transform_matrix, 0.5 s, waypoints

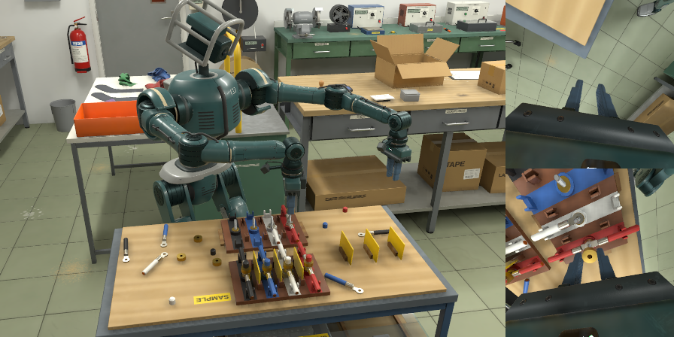R 505 1 105, 0 0 -100, -78 62 0, 27. L 574 444 110, 1 -1 -100, -96 27 -1, 26. Base. Camera 1486 -942 903, -70 56 -44, 63 78 0
right matrix: -0.621 -0.784 -0.002 0.505 -0.784 0.621 -0.002 0.001 0.002 0.000 -1.000 0.105; gripper: 0.027
left matrix: -0.270 -0.963 0.011 0.574 -0.963 0.270 -0.008 0.444 0.004 -0.013 -1.000 0.110; gripper: 0.026
base: 0.000 0.000 0.000

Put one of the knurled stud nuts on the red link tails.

right matrix: -0.623 -0.782 -0.001 0.505 -0.782 0.623 0.000 0.000 0.001 0.001 -1.000 0.088; gripper: 0.017
left matrix: -0.269 -0.963 0.011 0.574 -0.963 0.269 -0.006 0.443 0.003 -0.013 -1.000 0.110
